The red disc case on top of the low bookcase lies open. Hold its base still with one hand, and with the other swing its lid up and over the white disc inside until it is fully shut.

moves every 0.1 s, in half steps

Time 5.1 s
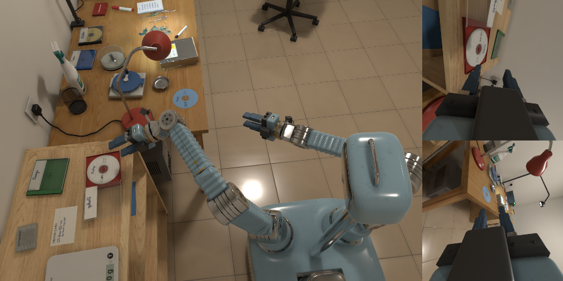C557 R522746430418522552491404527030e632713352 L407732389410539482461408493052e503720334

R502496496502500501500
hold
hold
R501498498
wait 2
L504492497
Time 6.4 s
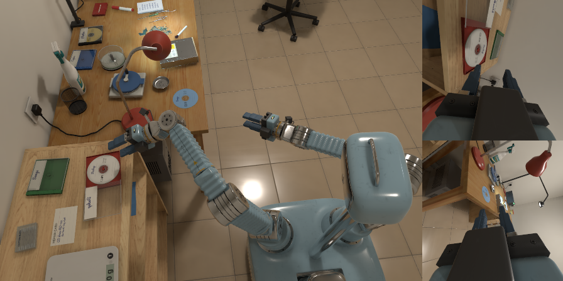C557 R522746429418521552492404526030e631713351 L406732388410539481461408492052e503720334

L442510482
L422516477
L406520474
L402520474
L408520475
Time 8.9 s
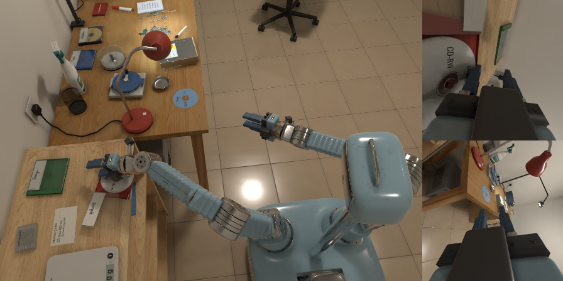C557 R522746429418521552492404526030e631713351 L386745378409538514462408505051e504722321

L534502494499518497500e503520437
L525502494499512497500
L514500498
L507500499500502500500
hold
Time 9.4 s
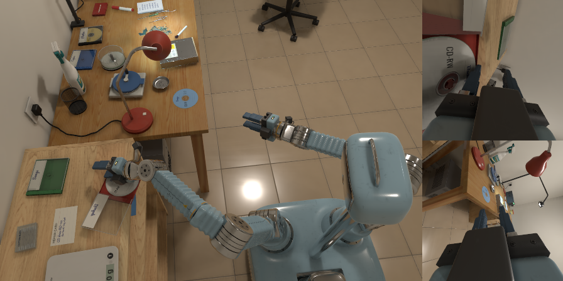C557 R522746429418521552492404526030e631713351 L391745377410538522463408509051e505725312

L503502499
hold
hold
Re510500516
Re515498525
hold
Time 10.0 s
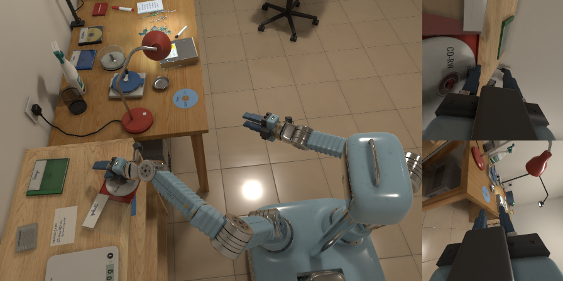C557 R522746429418521553492404526030e633712354 L391745377410538523463407509051e505725312

Re513500519
R499496497502498501500 L503498499
R491496491 L503486499
R474498479502496501500 L504472495501502498500
R456498466504492502500e473502501 L509456486
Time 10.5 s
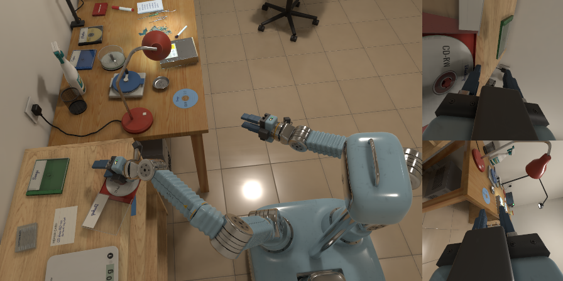C557 R519746428417521552492404525030e633713356 L391743377411538523463408509052e505726311

R441498455506490505500e464504501 L516452474500502500500
R425500443506488505500e448506493 L524460463
R409500429508484506500 L532470446
R398500421508482506500 L538480434499502502500
R393500417510482507500 L544484424
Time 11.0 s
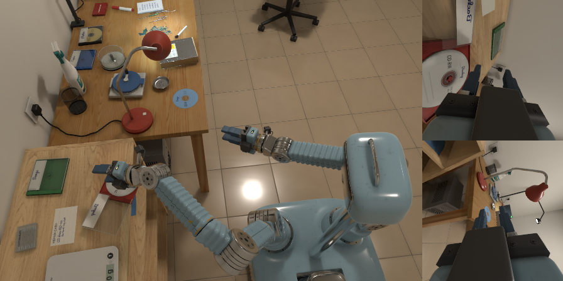C557 R498747413410514542493402518030e619715354 L398734366411538524463408510052e509730300

R391500412510482507500 L547488418500502500500e535540426
R393500408510482507500 L548492416500502500500e535544426
R392500401510480507500 L547496418500504500500
R395500398510480507500 L546500420
R397500408510482507500 L546504424500502500500
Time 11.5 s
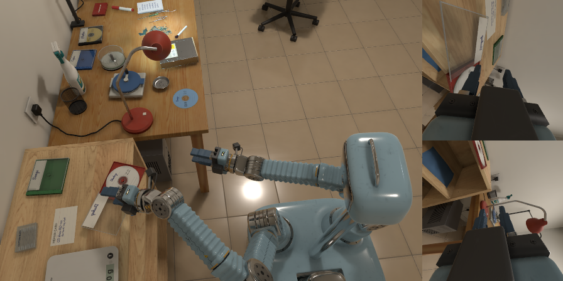C557 R469747389404506528496400509030e599723348 L409733345411538527464407511052e519740282

R400500429510484507500 L545506428
R409500458509486504500 L538508436500502500500e532548455
R419498480507486503500 L532510445500502500500
R428496493505488504500 L526512453
R443496500505492504500 L523510464500502500500
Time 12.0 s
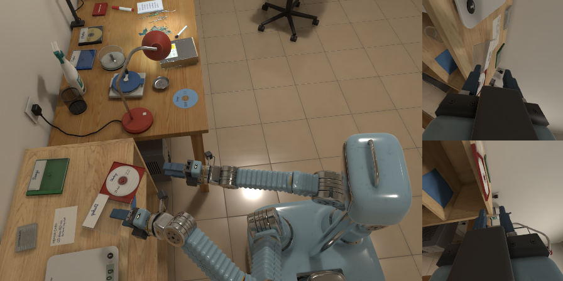C557 R446748378401501516499400502030e582735352 L418736329411537528465407511052e528751272

R461498504503494504500 L515508476
R474496503 L509504485
R489496504502498501500 L505500494
R499496502
hold
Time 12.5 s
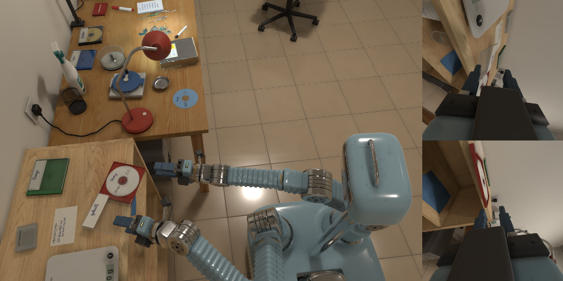C557 R440748379401500514500400500030e576741356 L420738325412537528465407511052e531754269

hold
hold
hold
L502498501
R504494500 L501498503
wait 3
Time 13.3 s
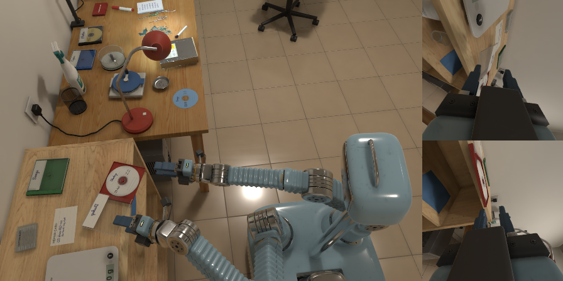C557 R440748379401500514500400499030e577740356 L420738326412537528465407511052e531753270

R495504502 L502500501
R488510503 L500504500
R478518505498500499500 L497510501
R471520506 L495512502
R464516507 L492516503
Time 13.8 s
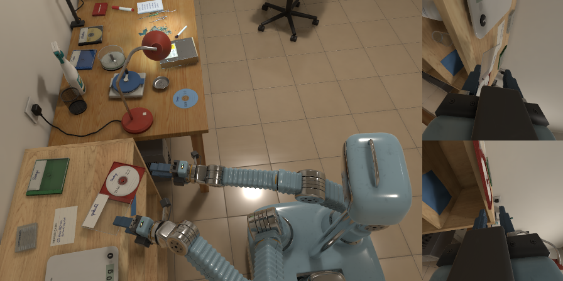C557 R434752380401500514500400500030e573745358 L419740326412537528465407511052e531754269

R462508506 L492518503
R464502505 L492516503
R469500505 L492512503
R476498504 L491506505
R486498502 L492502503e485504500
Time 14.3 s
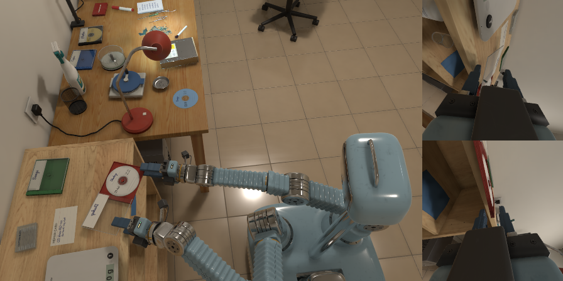C557 R426753381401501514499400500030e564760362 L417744327412537528465407511052e530754269

R495496502
L500498500
hold
hold
hold
R503498499500500500477 L496498503
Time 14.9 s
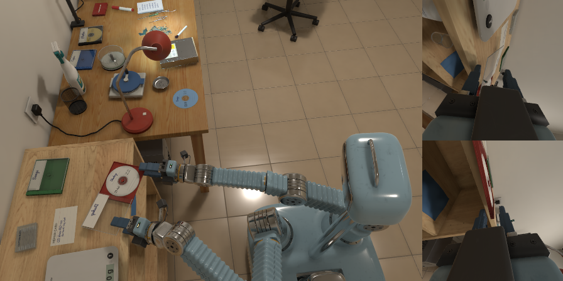C557 R425753381401500514500400500030e562763363 L416745327412537528465407511052e529755269

L489498504
L484498506
R504498502 L481498507
L484496506
L487496505
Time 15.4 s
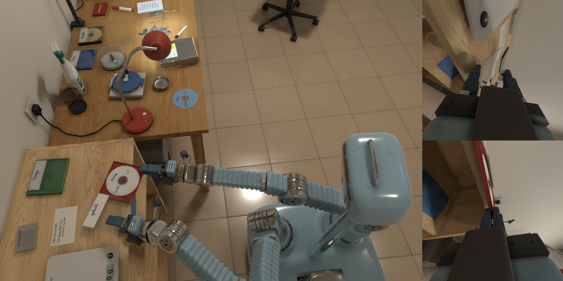C557 R425753381401500514500400500007e562763363 L412745328412537528464407511052e525753270

hold
hold
hold
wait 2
L498488504489506504500
L498478508478514510500
